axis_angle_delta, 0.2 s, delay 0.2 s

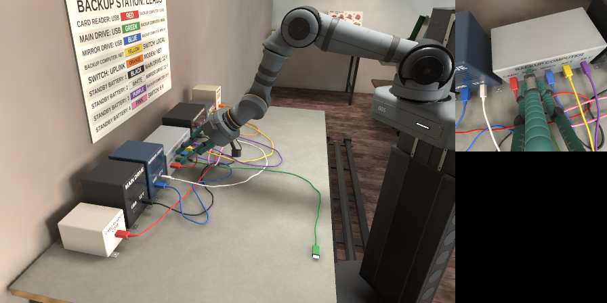R 650 -315 53, 60 -45 -66, -24 -89 38, 28. Base. Camera 900 618 552, -35 -82 -45, -92 39 1

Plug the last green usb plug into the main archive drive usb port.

position: -2.9 2.8 3.2; rotation: 0.12 0.24 0.96 1.6; gripper: 3.2
base: 0.0 0.0 0.0
